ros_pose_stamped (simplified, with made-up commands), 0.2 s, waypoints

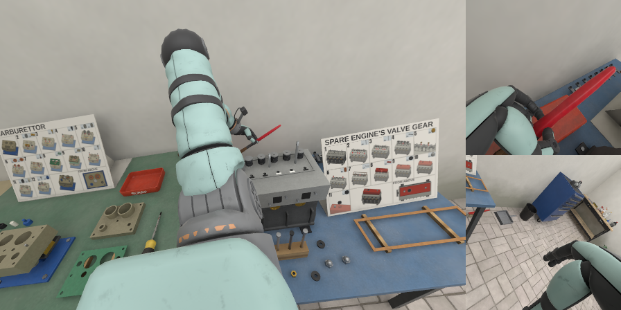R 456 -326 1073, 0 0 -100, 98 21 0, 81, tips 13 -10 103, 18 89 104, 3 90 105. L 230 653 924, 52 -54 -65, -33 -84 43, 4, tips 15 -27 90, 15 -49 90, 5 -38 52. Base. Head 80 39. Camera 81 85 1364, 5 77 -64, 97 -18 -14
right_pose: {position: {x: 0.4555, y: -0.3261, z: 1.0733}, orientation: {x: 0.628, y: 0.779, z: -0.001, w: 0.001}}
right_gripper: {position: 0.0806}
right_thumb: {thumb_x: 0.0127, thumb_y: -0.0104, thumb_z: 0.1033}
right_index: {index_x: 0.0178, index_y: 0.0891, index_z: 0.1042}
right_middle: {middle_x: 0.0034, middle_y: 0.0896, middle_z: 0.1052}
left_pose: {position: {x: 0.2305, y: 0.6526, z: 0.9236}, orientation: {x: 0.905, y: -0.087, z: 0.316, w: 0.270}}
left_gripper: {position: 0.0038}
left_thumb: {thumb_x: 0.0149, thumb_y: -0.0271, thumb_z: 0.0898}
left_index: {index_x: 0.0153, index_y: -0.0494, index_z: 0.0902}
left_middle: {middle_x: 0.0055, middle_y: -0.0376, middle_z: 0.0523}
base: {forward: 0.0000, left: 0.0000, turn_left: 0.000}
head: {pan: 1.389, tilt: 0.673}

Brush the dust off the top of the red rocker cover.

right_pose: {position: {x: 0.4554, y: -0.3260, z: 1.0737}, orientation: {x: 0.628, y: 0.779, z: 0.000, w: 0.001}}
right_thumb: {thumb_x: 0.0126, thumb_y: -0.0102, thumb_z: 0.1033}
right_index: {index_x: 0.0178, index_y: 0.0890, index_z: 0.1043}
right_middle: {middle_x: 0.0034, middle_y: 0.0894, middle_z: 0.1053}
left_pose: {position: {x: 0.1815, y: 0.6606, z: 0.9316}, orientation: {x: 0.917, y: -0.056, z: 0.289, w: 0.268}}
left_gripper: {position: 0.0000}
left_thumb: {thumb_x: 0.0175, thumb_y: -0.0462, thumb_z: 0.0788}
left_index: {index_x: 0.0194, index_y: -0.0325, index_z: 0.0793}
left_middle: {middle_x: 0.0054, middle_y: -0.0377, middle_z: 0.0523}
base: {forward: 0.0000, left: 0.0001, turn_left: 0.000}
